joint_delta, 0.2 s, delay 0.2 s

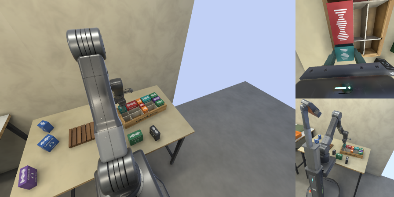R joints 7 49 92 1 39 78, 530 -123 86, -1 1 -100, -100 -8 0, 54. Torso joints 524. Base. Camera -94 -37 769, 64 -32 -70, -44 -90 0

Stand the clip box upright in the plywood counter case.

R499508500500492500515 B500500500
